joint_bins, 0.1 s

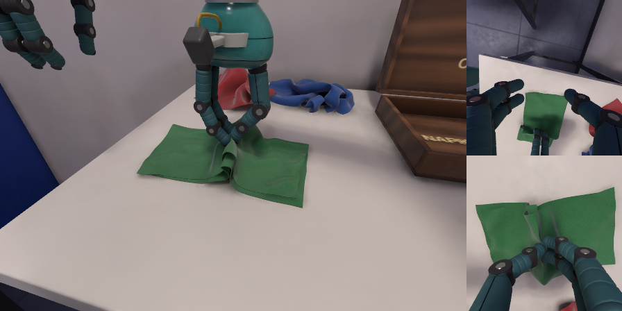R joints 115 14 -108 70 119 -63 -16, 458 90 49, 0 0 -100, 9 100 0, 0, tips 0 -6 145, 12 5 147, -12 4 146. L joints 108 80 -99 108 -73 77 55, 435 292 150, -1 0 -100, 99 16 -1, 56, tips 0 37 145, 12 -36 147, -12 -36 147. Torso joints 482. Base. Head 14 34. Camera 194 22 195, 80 20 -57, 25 -97 0

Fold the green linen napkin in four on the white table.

126 127 128 128 127 129 128 0 128 128 128 128 128 128 128 128 128 128 128 128 128 128 128 128 114 128 128 128 128 128 128 128 128 128 128 128 128 128 128 128
